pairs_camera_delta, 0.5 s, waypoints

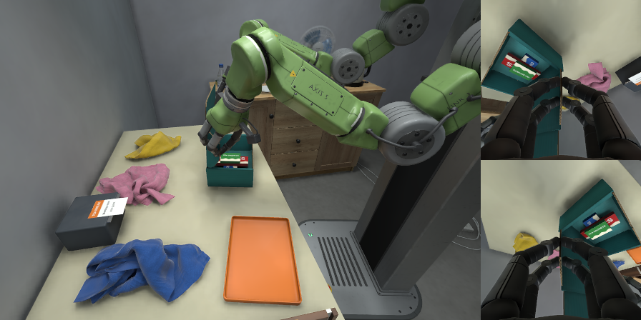R -55 -172 768, -40 88 27, 66 48 -58, 0, tips 18 -6 146, 18 6 146, -18 7 146, -18 -6 146. L -65 -35 569, -37 55 75, -72 34 -60, 0, tips 18 6 146, 18 -6 146, -18 -6 146, -18 6 146. Base. Camera 1179, 0 -82 -57

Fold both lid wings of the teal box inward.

R: position x=+14 y=+13 z=-11 rotation rx=-3.5 ry=+20.3 rz=+18.4 thumb thumb_x=+0 thumb_y=+19 thumb_z=-11 index index_x=+0 index_y=-29 index_z=-18 middle middle_x=+0 middle_y=-30 middle_z=-19 ring ring_x=+0 ring_y=+31 ring_z=-20 | L: position x=+15 y=-6 z=+14 rotation rx=+3.7 ry=-24.3 rz=-12.4 grip=+1 thumb thumb_x=+0 thumb_y=-20 thumb_z=-12 index index_x=+0 index_y=+29 index_z=-18 middle middle_x=+0 middle_y=+29 middle_z=-18 ring ring_x=+0 ring_y=-29 ring_z=-18 | base forward=+0 left=+0 turn_left=+0.0
